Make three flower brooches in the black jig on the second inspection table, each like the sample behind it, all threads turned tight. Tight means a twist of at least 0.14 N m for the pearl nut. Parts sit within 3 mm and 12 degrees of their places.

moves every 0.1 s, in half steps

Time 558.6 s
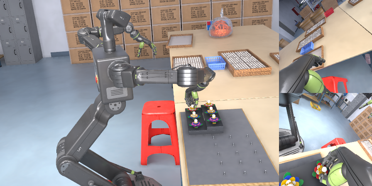C520 R554685683500600500440500580024t514527624i521566625m504567625r487567622l473569609e539616601 L498640810501600499402501480096t515512623i521394624m504394625r487393622l472396602e399597801

hold
hold
hold
R500492498
R500486498
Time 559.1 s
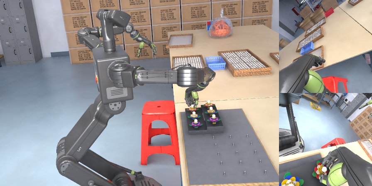C520 R554684682500600500440500580024t514527624i521566625m504567625r487567622l473569609e538616601 L498640810501600499402501480096t515512623i521394624m504394625r487393622l472396602e399597801

R500480498
R499476494
R502466475500496500500
R505460453500492500500
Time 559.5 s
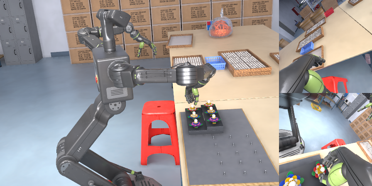C520 R554678679500600500438500579024t514527624i521566625m504567625r487567622l473569609e537614599 L498640810501600499402501480096t515512623i521394624m504394625r487393622l472396602e399597801

R507462426500490500500
R508466406500486500500
R509468400500486502500
R511468399500486502500
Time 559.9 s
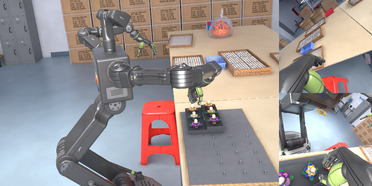C520 R556671659500600501431499573024t515527624i521566625m504567625r487567622l473569609e531612587 L498640810501600499402501480096t515512623i521394624m504394625r487393622l472396602e399597801

R512470401498484500500
R511472397498484500500
R509476398498484500500
R511480397498484500500e471490470
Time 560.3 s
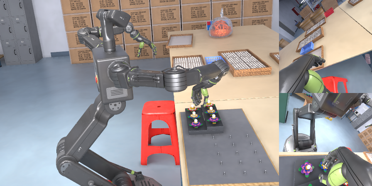C520 R559665637500600501423500564024t515527624i521566625m504567625r487567622l473569609e524611578 L498640810501600499402501480096t515512623i521394624m504394625r487393622l472396602e399597801

R511484397498484500500
R509488400498486500500
R508492418498488502500
R507494440500490502500
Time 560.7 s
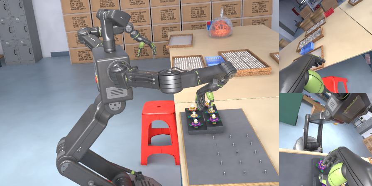C520 R561663618500600501417499556024t515527624i521566625m504567625r487567622l473569609e519611573 L498639810501600499402501480096t515512623i521394624m504394625r487393622l472396602e399597801

R505498467
hold
hold
hold
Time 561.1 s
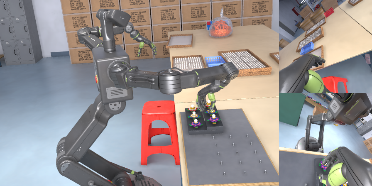C520 R561663615500600501416499555024t515527624i521566625m504567625r487567622l473569609e518611573 L498640810501600499402501480096t515512623i521394624m504394625r487393622l472396602e399597801

hold
hold
R500498502
hold
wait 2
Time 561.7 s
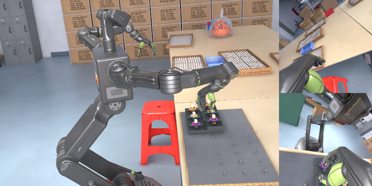C520 R561662615500600500416499555024t515527624i521566625m504567625r487567622l473569609e518611573 L498640810501600499402501480096t515512623i521394624m504394625r487393622l472396602e399597801

B500500496
B500500484
B500500467
B500500451
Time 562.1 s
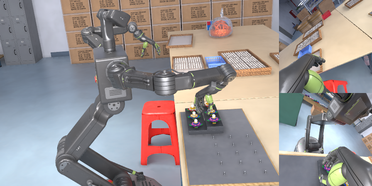C520 R556662608500600500420500560024t515527624i521566625m504567625r487567622l473569609e513611569 L507640806501600499401501487096t515512623i521394624m504394625r487393622l472396602e404597803

B500500440
B500500435
B500500435
B500500441
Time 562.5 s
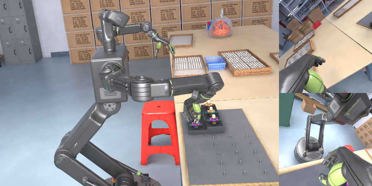C520 R539663587500600501434499575024t515527624i521566625m504567625r487567622l473569609e490611558 L529640791501600499400501506096t515512623i521394624m504394625r487393622l472396602e428597809

B500500452
B500500466
R500498500498500500500 B500500482
hold
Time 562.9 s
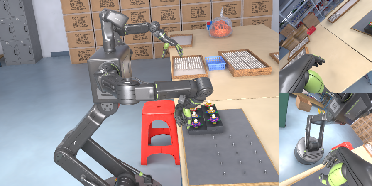C520 R531662579500600500440500580024t515527624i521566625m504567625r487567622l473569609e476611554 L538639784500600499401501515096t515512623i521394624m504394625r487393622l472396602e442597810

hold
hold
R500500500
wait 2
L502504475500504500500t500498501i500502501m500502500r500502500l500502501
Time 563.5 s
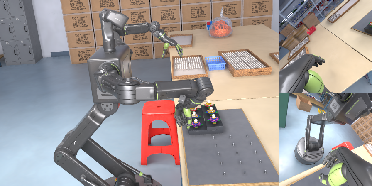C520 R531663579500600500440500580024t515527624i521566625m504567625r487567622l473569609e476611554 L538640784501600499401501515096t515512623i521394624m504394625r487393622l472396602e442597810

L504510449502510502500t500489501i500512501m500512500r500512500l500509505
L507518424502516502500m500512500r500512500
L508522408500518500500t500487500i500512500m500512500r500512500l501507503
L511524397500520500500t500488500i500511500m500512500r500512500l501511503
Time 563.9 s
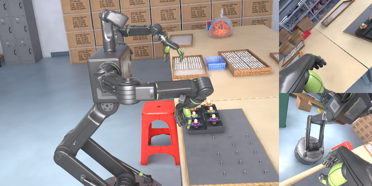C520 R531663579500600500440500580024t515527624i521566625m504567625r487567622l473569609e476611554 L539643769500600500403500525078t515500624i521407625m504406625r488406622l472405607e450598812

L511524395500520500500t500487500i500512500m500512500r500512500l500512502
L509524396498520500500t500486500i500511500m500512500r500512500l499512501
L509524396498520500500t500488500i500511500m500512500r500512500
L509524398498520500500t500490500i500512500m500512500r500512500l500508499
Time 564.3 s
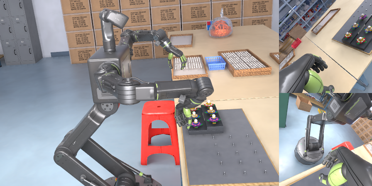C520 R531663579500600500440500580024t515527624i521566625m504567625r487567622l473569609e476611554 L542649746500600500408499539047t515484624i521422626m504421625r488421622l472421610e472612814

L509526396500520500500t500491500i500512500m500512500r500512500l500510499e637618467
L509524396500520498500t500492500i500506500m500505500r500505500l500505500
L508522394500522498500t500497500i500504500m500504500r500504500l500505500
L507524396500522500500t500497500l500502500
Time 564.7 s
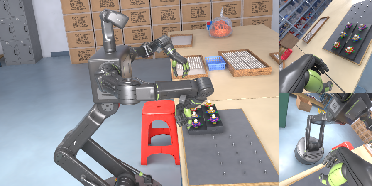C520 R531663579500600500440500580024t515527624i521566625m504567625r487567622l473569609e476611554 L544654723500600500415500553028t515475624i521432626m504432625r488431622l472429609e500634804

L506524394500520500500t500496499i500504499m500503499
L507524396500520500500t500498500i500501500m500501500
L505524398500520500500i500499500
L507524398498520500500
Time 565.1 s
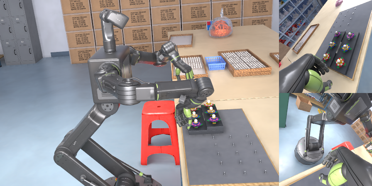C520 R531663579500600500440500580024t515527624i521566625m504567625r487567622l473569609e476611554 L546660700499600501424499565023t515472624i521434625m504434625r488433622l472431609e519645785

L507524398498520498500i500499500
L507524398498522498500
L507524400498520498500
L507524400500520498500
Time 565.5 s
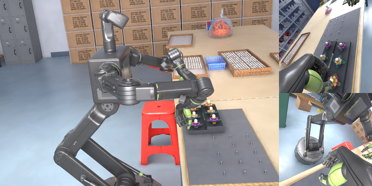C520 R531663579500600500440500580024t515527624i521566625m504567625r487567622l473569609e476611554 L548666677500600500435500576024t515473624i521433625m504434625r488433622l472431609e529650765

L507524400500520500500
L507524400498520500500
L507524400498520498500
L507522400498520498500
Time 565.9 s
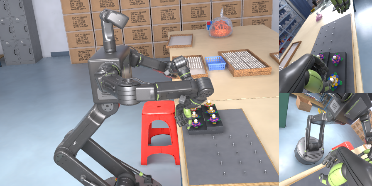C520 R531663579500600500440500580024t515527624i521566625m504567625r487567622l473569609e476611554 L550671654500600501448499585024t515473624i521433625m504434625r488433622l472431609e533652746

L508522404498520498500
L507518422498516498500
L506512445498512500500
L504506473
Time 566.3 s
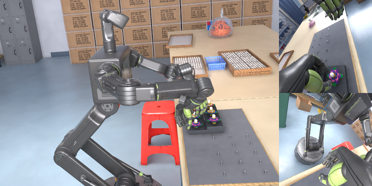C520 R531663579500600500440500580024t515527624i521566625m504567625r487567622l473569609e476611554 L551676636500600501459499591024t515473624i521433625m504434625r488433622l472431609e534652730

hold
hold
hold
hold
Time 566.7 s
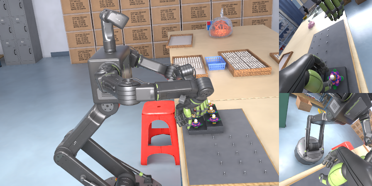C520 R531663579500600500440500580024t515527624i521566625m504567625r487567622l473569609e476611554 L551676635500600500460499592024t515473624i521433625m504434625r488433622l472431609e534652730

hold
L498496502
hold
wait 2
L496498503498516500500
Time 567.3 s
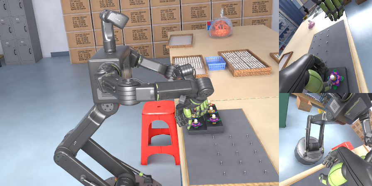C520 R531663579500600500440500580024t515527624i521566625m504567625r487567622l473569609e476611554 L551676635500600500460500592024t515473624i521433625m504434625r488433622l472431609e534652730

L496500503498532500500
L498502502500538498500
L498502502500538498500
L498502500498538500500
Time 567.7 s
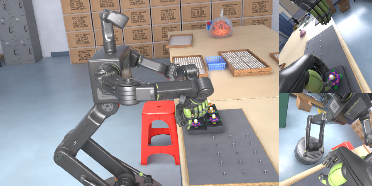C520 R531663579500600500440500580024t515527624i521566625m504567625r487567622l473569609e476611554 L551677636501600500485500599024t515473624i521433625m504434625r488433622l472431609e534651730

L498500500500538500500
L496500503500536500500
L496502503500536500500
L498506502500538500500
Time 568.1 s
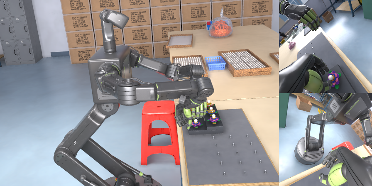C520 R531663579500600500440500580024t515527624i521566625m504567625r487567622l473569609e476611554 L551677635501600500513500599024t515473624i521433625m504434625r488433622l472431609e535650728

L498510502498540502500
L498512502498538502500
L498512502500538500500
L498514502500536498500
